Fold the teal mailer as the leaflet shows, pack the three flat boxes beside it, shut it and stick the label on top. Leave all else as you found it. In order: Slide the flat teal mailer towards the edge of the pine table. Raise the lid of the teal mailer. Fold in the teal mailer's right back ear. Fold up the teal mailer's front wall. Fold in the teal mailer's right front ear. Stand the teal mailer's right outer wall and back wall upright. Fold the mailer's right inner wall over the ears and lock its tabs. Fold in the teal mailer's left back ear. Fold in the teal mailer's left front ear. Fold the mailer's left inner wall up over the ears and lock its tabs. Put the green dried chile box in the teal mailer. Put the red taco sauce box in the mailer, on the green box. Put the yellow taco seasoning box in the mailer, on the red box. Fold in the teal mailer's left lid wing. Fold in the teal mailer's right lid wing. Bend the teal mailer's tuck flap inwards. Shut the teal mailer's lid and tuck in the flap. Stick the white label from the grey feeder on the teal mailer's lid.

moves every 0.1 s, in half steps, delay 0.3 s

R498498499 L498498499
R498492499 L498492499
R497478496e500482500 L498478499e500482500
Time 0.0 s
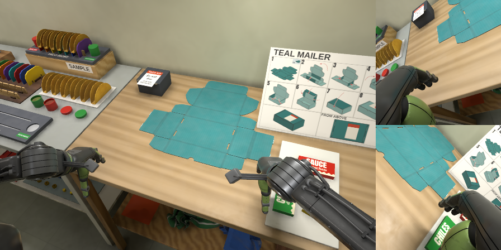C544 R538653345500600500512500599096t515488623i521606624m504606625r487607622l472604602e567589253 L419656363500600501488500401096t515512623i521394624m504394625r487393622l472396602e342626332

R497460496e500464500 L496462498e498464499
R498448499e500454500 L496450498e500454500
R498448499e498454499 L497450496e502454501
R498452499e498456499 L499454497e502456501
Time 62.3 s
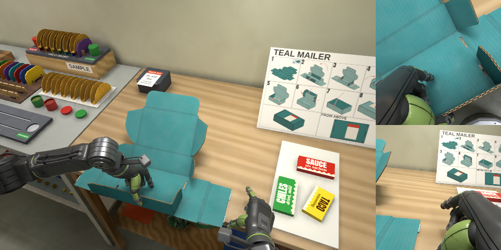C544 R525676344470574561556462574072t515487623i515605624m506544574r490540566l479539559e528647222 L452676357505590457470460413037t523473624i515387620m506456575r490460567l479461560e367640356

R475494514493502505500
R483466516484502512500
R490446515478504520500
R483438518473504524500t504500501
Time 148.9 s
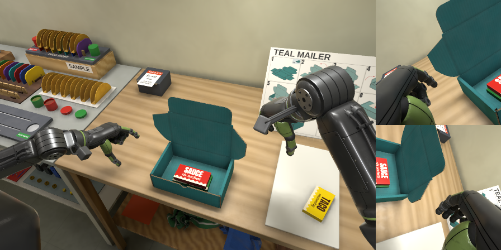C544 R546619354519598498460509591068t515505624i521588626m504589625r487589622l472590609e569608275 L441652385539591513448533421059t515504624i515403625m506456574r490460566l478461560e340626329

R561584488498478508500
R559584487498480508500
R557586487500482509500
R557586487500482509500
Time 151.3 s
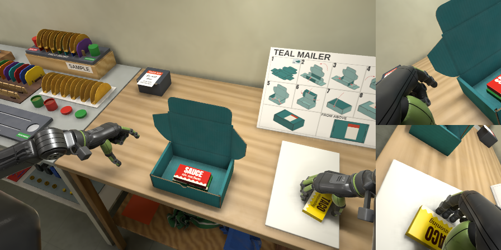C544 R582680347500600500424500565067t515505624i521588626m504588625r487588622l473590609e566629269 L442651385539591513448533421059t515504624i515403625m506456574r490460566l478461560e340626329

Rt500505500i500499500m500501500r500499500
Rt500511499i500498500m500500499
Rt500513499i500495500r500499500
Rm500497499
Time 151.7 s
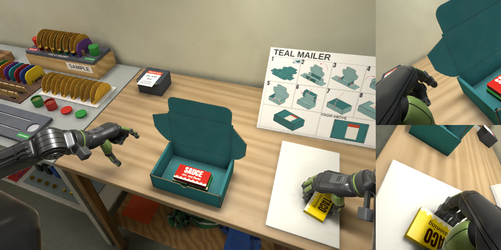C544 R581680347500600500424500565053t515512625i521579625m504579626r487579622l473577609e566629269 L441652385539591513448533421059t515504624i515403625m506456574r490460566l478461560e340626329

Rt500512498i500492499m500495499l500498500
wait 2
R496466498e510484499
R493434501498500499500
R476412507496506495500
R455404516493512492500
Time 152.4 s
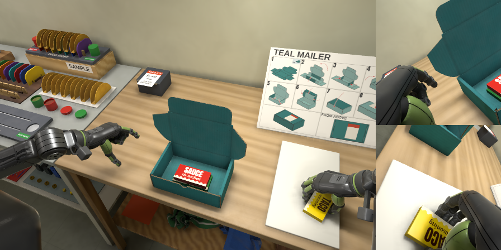C544 R581680347500600500424500565050t515514624i521579625m504579625r487580622l473576609e566629269 L442652385539591513448533421059t515504624i515403625m506456574r490460566l478461560e340626329

R448400520490514490500
R446404521489514492500
R440406518490514493500
R436408513493516492500
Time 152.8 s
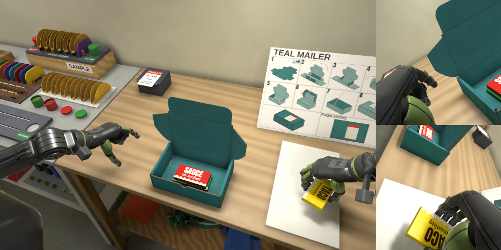C544 R577663349503600497427504568050t515514624i521579625m504579625r487580622l473576609e569624267 L442651384539591513448533421059t515504624i515403625m506456574r490460566l478461560e340627329

R433410511494520490500e496460528
R431412510494522490500e493458530
R425418508496522491500t499512499e489462533
R419424506496524491500
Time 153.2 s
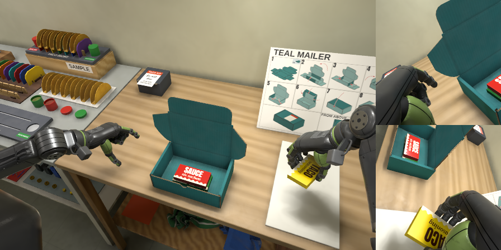C544 R564643353509599489436514575050t515514624i521579625m504579625r487580622l473576609e569617272 L442652385539591513448533421059t515504624i515403625m506456574r490460566l478461560e340627329

R410436506498530492500
R403450507502534492500
R401472506506534494500
R403494507507536495500
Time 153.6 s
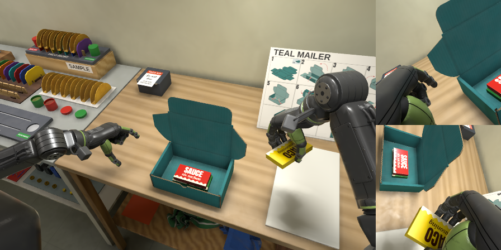C544 R549625354514597483451522584050t514514624i521579625m504579625r487580622l473576609e567608279 L441652385539591513448533421059t515504624i515403625m506456574r490460566l478461560e340626329

R409516512508538498500
R414534517509536500500
R419552520511536501500
R424564523512534502500
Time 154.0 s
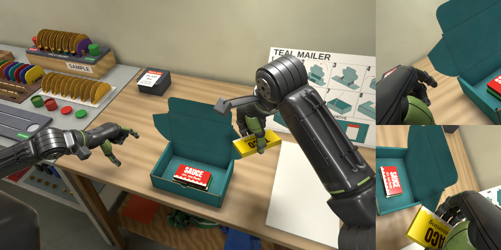C544 R528619356515597482476521595050t514514624i521579625m504579625r487580622l473576609e562605287 L441652385539591513448533421059t515504624i515403625m506456574r490460566l478461560e340626329

R431572526513532505500e463534530
R439578529513530505500
R445584530513528505500
R452586533512526507500
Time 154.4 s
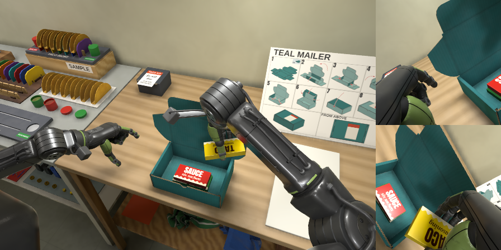C544 R510630362511598486502514599050t514514624i521579625m504579625r487580622l473576609e554610295 L441652385539591513448533421059t515504624i515403625m506456574r490460566l478461560e340626329

R456588535511526508500
R460588533511524508500
R468586526509518505500
R479580518507512504500e471538503
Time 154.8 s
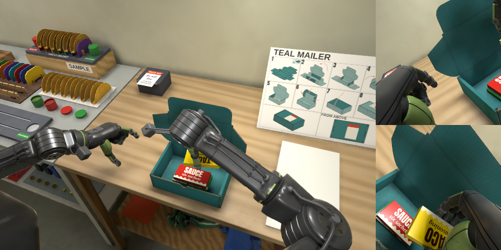C544 R497648369505600493523506597050t514514624i521579625m504579625r487580622l473576609e546620300 L441652385539591513448533421059t515504624i515403625m506456574r490460566l478461560e340627329

R489564508e483528498
R498544499502502501500e492520493
R502520496
R502506496
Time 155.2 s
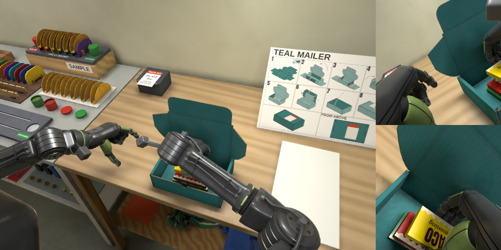C544 R489667376500600499536501593050t514514624i521579625m504579625r487580622l473576609e537631302 L441652385539591513448533421059t515504624i515403625m506456574r490460566l478461560e340627329

hold
R501498498
Rt500509499i500495500m501497500 L502498501498500499500t500494500i500507500
Rt500503500i500498500m500499500r500499500 L509502516492502489500t500490496i500511493
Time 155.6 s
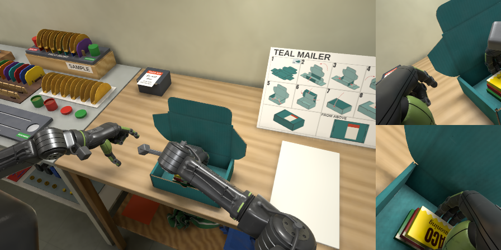C544 R489674376500600500537500593050t514514624i521579625m504579625r487580622l473576609e537633301 L441652385539591513448533421059t515504624i515403625m506456574r490460566l478461560e340626329

Rt500499500i500501500m500501500r500501500l500501500 L518506535485504481500t501490496i500508498
Rt500497500i500503500m500503500r500504500l500504500 L518508546483504477500t501485501i501514500m500500498r500500498l500500499
R501492498t500495500i500505500m500505500r500506500l500506500 L517506548484504475500t500500499i500501497m500501500r501500500l501500500
R502462496t500490500i500510500m500509500r500509500l500512500 L522506555489506478500t500498498i500500499m500500501
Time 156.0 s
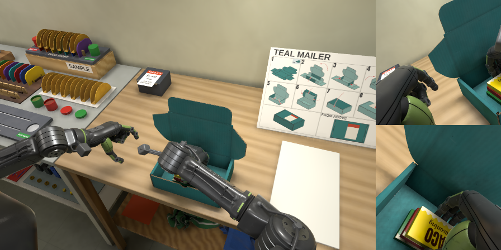C544 R489674376500600500537500593051t514513624i521579626m504580625r487580622l473576609e537633301 L443652387544590508449532420045t515495623i515413622m506456574r490460566l478461560e341627330

R506432494502502501500t501493500i500508500 L526506562495508484500t500491500i501507499m500500498r500499499l500500499
R531436480505504512500i500504500l501506499 L536504556499508488500t500503498i500497498m500499500r499500500l500500501
R557456465507504524500l500503499 L544502540501506494500t500499498i500501499l500501500
R578472453508504532500e586510424 L553500508t500492497i500507499m500500498r500500498l500500498
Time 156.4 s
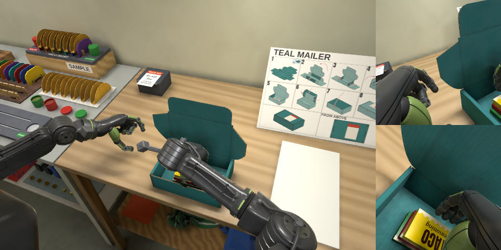C544 R489668376500600500537500593067t514505625i521588626m504587625r487588622l472587610e537632301 L448654399558581497451532419037t516489621i515417621m506457574r491460566l479461559e346630334

R585480448510504533500e586510408 L551496485501500498500t499504497i499496499m500500501r500500501l501500500
R581492446511504533500e578516394 L531496480t500502499i500498499m500501500r500500501
R573506449511502533500e564518389 L509496491t500497500i500503499m500500498r500499498l500499498
R554522463507502524500 Lt497504499i500496499m500500501r500500501l500500501
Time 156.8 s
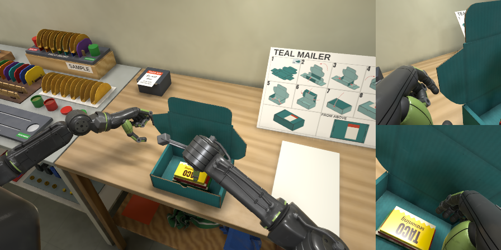C544 R501660370482598506540502592071t515503624i521590626m504590625r487590622l473590609e550631292 L457655405561579494449534421028t516483620i516423620m506456572r490460564l479461558e357635340

R535532482504500514500 Lr500500501l500500501
R515534497
R504530502
R498528499
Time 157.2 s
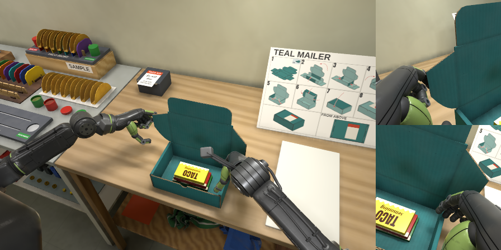C544 R514662361463592513541503591071t515503624i521590626m504590625r487590622l472590609e563635270 L460654404562579495450534421035t514487619i515418619m506456573r490460565l479461559e359636340

Rt500501500m498503502
Rm498504503 Lt503500500
Rt499502500
Rm497506504
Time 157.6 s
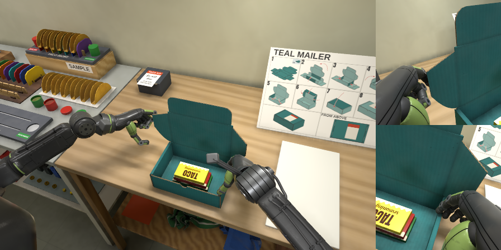C544 R516665361462591516541501591071t515502624i521590626m506587623r487590622l472590609e564636267 L460654404562578495450534421041t512492618i515414618m506456574r490460566l479461560e359636341

Rt499503500
Rt499504500m496507504 L502500501
Rm496508503
Rt500504500m496508503
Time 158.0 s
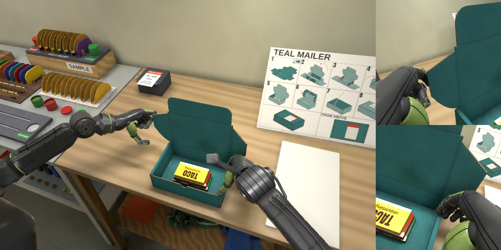C544 R516664361463591517541500591071t515502624i521590626m505586624r487590622l472590609e564637267 L460654404562578495450534421041t515491618i515414618m506456574r490460566l479461560e359636341

Rm496509503
hold
Rt501504500m496510503
R499524497492500502500 L498502492504498500500
Rt501504501m496511503 L491504475510492499500
R498524499493500501500t501504501 L489508462514488499500
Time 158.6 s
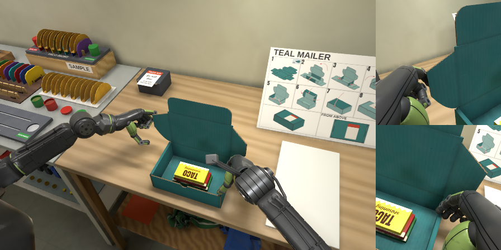C544 R516664361463591517541499591070t514503624i521590626m504587625r487590622l472590609e564637267 L460654404562578495450534421041t515491618i515414618m506456574r490460566l479461560e359636341

L492510457520488497500
R498524499m496512502 L499508459522486496500i500502500
L507506463524482497500
Rm502499498 L513502468525480500500i501503500
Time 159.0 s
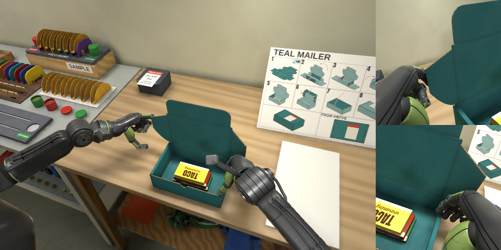C544 R516664361463591518541499591070t515504625i521590626m504588626r487590622l472590609e564637266 L458655399562578503454540421042t515491618i515413618m506456574r490460566l479461560e355637337

Rt499506500i500497500m503493498 L516498470525480504500
Rt500509499i499495500m504491498 L512496477520484504500
L508498486
Rt500493500i499503500m503492500
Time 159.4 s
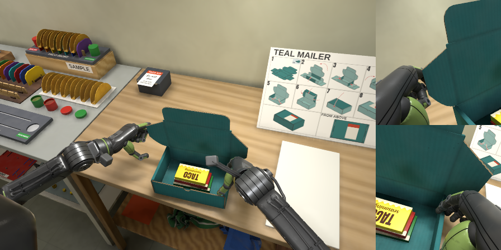C544 R516667361463592516541501591072t516507625i522589626m500599627r487590622l472590609e564637266 L458657393562574525465555424041t516491618i514414618m506456574r490460566l479461560e355651326

Ri499505500m503492500
Ri499505500m504491500
R495500497502498508500i499505499m504489500 Li502501501
R497498496505498521500i499505499m505488500
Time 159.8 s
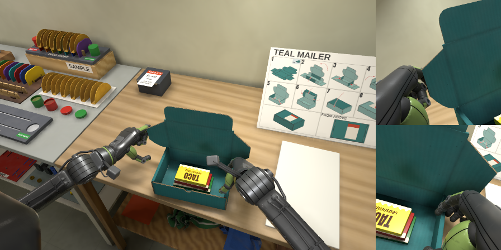C544 R516667361463592515542502591063t516513624i522586626m500596625r487590622l472590609e564637266 L459656390559572536470561427041t515491618i514415618m506456574r490460566l479461560e359658320

R500498496508498532500m505487500
R500498496509498534500i498506500m506486500
R500496496509498530500m506485500 L503502499496502503500
R497494496506498522500i497506499m506483500 L500500504487506502500
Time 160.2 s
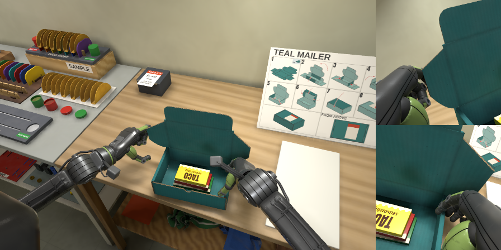C544 R517667361457589517542503591072t515505625i522588625m500596625r487590622l472590609e564638264 L459656390559572536470561427041t515491618i515415619m506456574r490460566l479461560e359658320

R495492497504498514500m507483500 L497498510480510503500i501501500
R494490499m507483499 L494496515473512504500
R493488496498496499500i495506499m507487499 L493496517470514502500e480434550
R495480493496498491500t499499500m507490499 L491494516470514502500i500501499e482434547
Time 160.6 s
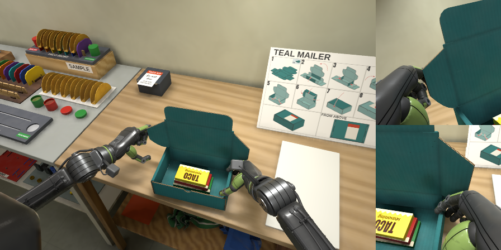C544 R518666360441578522541505591071t515504625i523588626m500594625r487590622l472590609e566639257 L459656391560573532469558425041t515491618i516415619m506456574r490460566l479461560e358656322

R497476494494496481500t498499499i495505499m506493499 L491492513475510500500
R499482497493492476500i499499500m502497500 L494490506484506500500
R504488502492488473500i501496500m501499500 Li499499500
R507496504491488470500m498505501 L498498499
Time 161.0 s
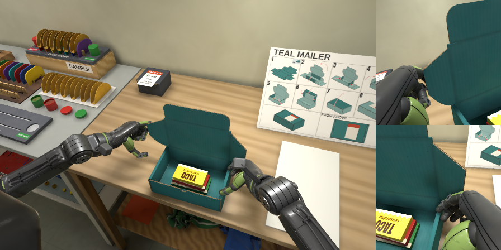C544 R517664360441578521541506591067t516504625i520594625m507579625r487590622l472590609e566638257 L458656393561578510461541417040t516491618i516415618m506456574r490460566l479461560e353643331

R504496505494490477500t500500501m497512501 L498498499500500500500
Rm497513501 L498498499
R501498498499498497500m498509500
Rm498507500
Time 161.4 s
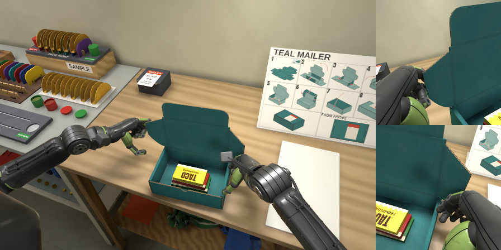C544 R519662360457589512535504594066t515503624i521591625m507577625r487590622l472590609e566634264 L457655394562579502459535416041t515492618i515415618m506456574r490460566l479461560e353640334

Rm498504499
hold
Rm501498500
Rm501497500 L500498496
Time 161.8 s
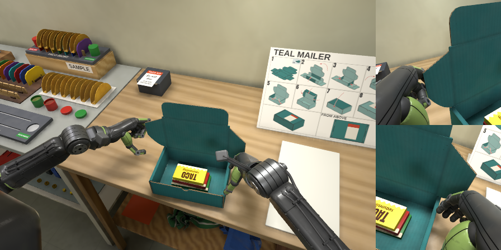C544 R519662360461591510533504594072t514503625i521590625m504591626r487590622l472590609e566634265 L457655394562579502459535416041t515492618i515415618m506456574r490460566l479461560e353640334

hold
Rm501498500
hold
hold
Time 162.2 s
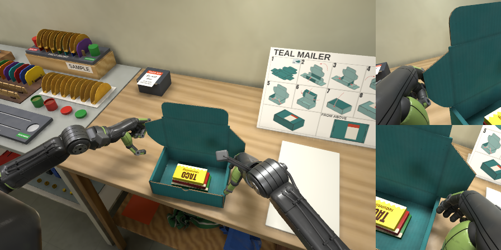C544 R519662360461591510533504594072t514503625i521590625m503591625r487590622l472590609e566634265 L457655394562579502459535416041t515492618i515415618m506456574r490460566l479461560e353640334

hold
R492502502t501502499i500497500m500498500r500498500l500499500 L493498505
R486506506 L488498509
R486512504t500499500i500497501m500499500e494500511 L489496508500498500500
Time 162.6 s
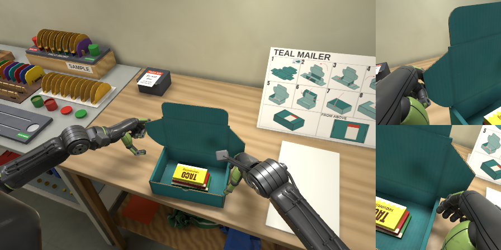C544 R519662360461591510533504594071t514503625i521590625m504589625r487590622l472590609e566634265 L457655394562579502459535416041t515492618i515415618m506456574r490460566l479461560e353640334

R495514502t500501500l499503499
R500514500500500500500
R500518496i500501500
R500520496
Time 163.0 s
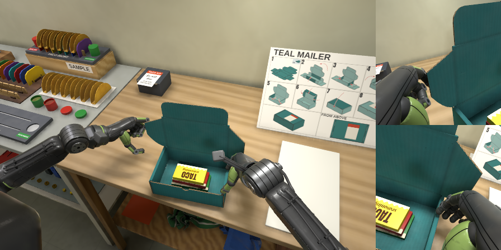C544 R517664361460591510533504594068t515505624i521587625m504587625r487588622l473586610e565634267 L455655396562579502460534415041t515492618i515415618m506456574r490460566l479461560e352639334

Rt499502500
Rt499503500
Ri499502500
Ri498502500
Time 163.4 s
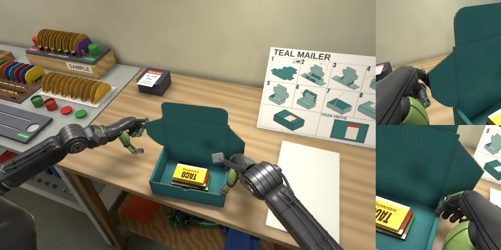C544 R517665362461591512533502594067t516505624i522586625m504587625r487588622l473587610e565635266 L455654395562579503460535415041t515492618i515415618m506456574r490460566l479461560e352639334

Rt499504500
Ri498502500 L502500501
Rt499505500
Ri498502500
hold
Rt500505501
Rt500506501i498502501
hold
R499522497496500500500
R501524498t500504500i499498500m500499500r500493500l500496500
Rt501508500i500496500m500498500l500496500
